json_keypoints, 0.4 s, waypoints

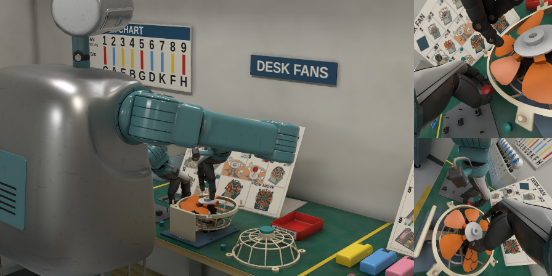R 490 11 921, 0 -1 -100, 48 88 -1, 43, tips 15 7 124, 15 87 126, 6 44 74. L 496 134 845, -1 0 -100, -99 -12 1, 18, tips 15 -29 123, 23 -63 125, 7 -61 125. Base. Camera -754 -1112 1478, 72 65 -23, 67 -74 1
{"right": {"points": [489.7, 11.6, 1040.8, 474.4, -17.0, 920.9, 505.0, 38.5, 920.6], "thumb": [14.6, 7.1, 124.4], "index": [15.0, 87.3, 125.7], "middle": [6.2, 43.6, 74.2]}, "left": {"points": [496.7, 133.0, 964.8, 476.6, 131.2, 845.0, 514.8, 136.0, 844.7], "thumb": [15.4, -28.6, 123.4], "index": [23.2, -63.0, 125.4], "middle": [6.7, -61.2, 124.8]}, "base": [0.0, 0.0, 0.000]}

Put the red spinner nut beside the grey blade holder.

{"right": {"points": [489.6, 10.6, 1040.9, 474.5, -17.8, 921.0, 505.1, 37.8, 920.8], "thumb": [14.8, 6.7, 124.4], "index": [15.0, 87.5, 125.7], "middle": [6.2, 43.7, 74.3]}, "left": {"points": [497.6, 134.0, 935.4, 484.6, 133.5, 815.5, 508.8, 133.8, 815.3], "thumb": [17.9, -45.5, 119.0], "index": [21.5, -51.7, 121.6], "middle": [6.6, -55.8, 122.7]}, "base": [-0.1, 0.4, 0.000]}
